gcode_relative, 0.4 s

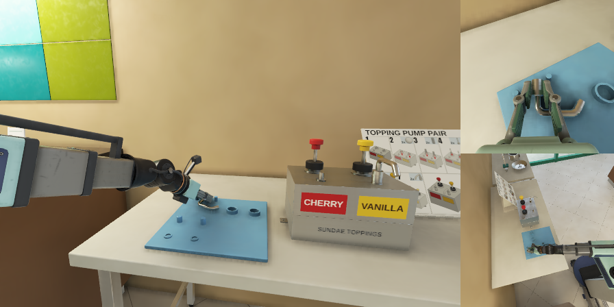R 308 718 811, 35 75 -57, 89 -45 -4, 21. Base. Camera 507 38 1100, -16 97 -19, 99 16 1

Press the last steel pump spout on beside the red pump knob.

G91 G1 X29.3 Y-10.3 Z55.3 A-1.5 B7.5 C-5.2 S0.0
